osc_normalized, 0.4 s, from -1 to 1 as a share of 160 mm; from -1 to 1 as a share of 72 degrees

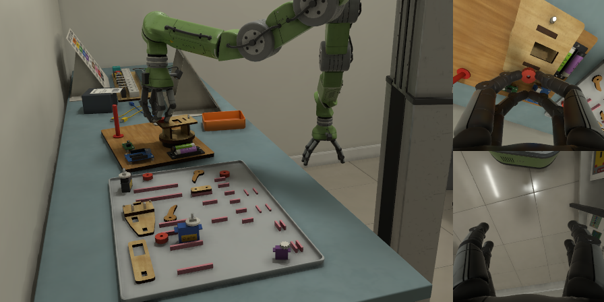R 70 -458 601, 0 0 -100, 99 13 0, 126, tips 18 -74 147, 18 74 147, -18 74 147, -18 -74 147. L 615 8 924, 6 8 -99, -76 65 1, 18, tips 18 16 146, 18 -17 146, -18 -6 142, -18 6 142. Base. Camera 314 1284 1314, 8 -93 -36, -100 -7 -3

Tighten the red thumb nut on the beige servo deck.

[0.000, 0.000, 0.000, 0.000, 0.000, 0.000, -1.00, 0.000, 0.000, 0.000, 0.000, 0.000, 0.000, 0.000, 0.000, 0.000, 0.000, 0.000, 0.000, 0.027, -0.074, -0.001, 0.003, 0.003, -0.653, 0.95, 0.000, 0.000, 0.000, 0.000, 0.000, 0.000, 0.000, 0.000, 0.000, 0.000, 0.000, 0.000, 0.000, 0.000, 0.000]
